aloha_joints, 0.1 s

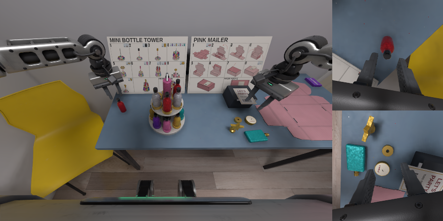R joints 113 69 -124 103 -84 77 -87, 419 -368 142, 0 0 -100, 89 45 0, 46. L joints 93 45 -103 91 -88 79 -108, 487 235 121, 0 0 -100, -46 89 0, 35. Torso joints 383. Base. Head 0 53. Camera 115 0 488, 61 0 -80, 0 -100 0
[1.621, 0.794, -1.795, 1.586, -1.539, 1.384, -1.880, 0.32, 1.981, 1.202, -2.165, 1.789, -1.469, 1.339, -1.510, 0.41, 0.383, 0.000, 0.000, 0.000, -0.002, 0.919]

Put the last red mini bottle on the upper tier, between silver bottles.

[1.617, 0.791, -1.796, 1.586, -1.543, 1.378, -1.878, 0.32, 1.981, 1.202, -2.165, 1.789, -1.469, 1.339, -1.510, 0.41, 0.383, 0.000, 0.000, 0.000, -0.002, 0.919]
